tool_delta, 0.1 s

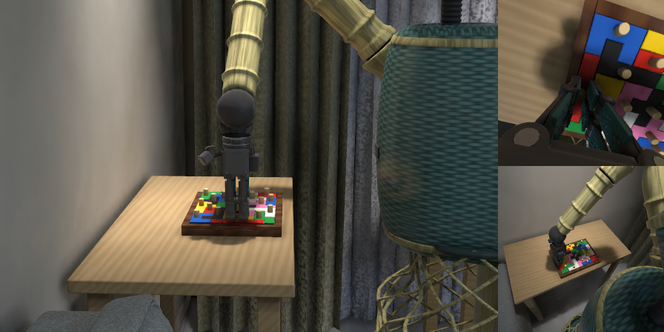R -27 449 1528, 0 100 -1, 8 1 100, 13. Camera 502, 0 22 98, 100 0 0

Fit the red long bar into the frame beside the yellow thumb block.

R500500481500500500500
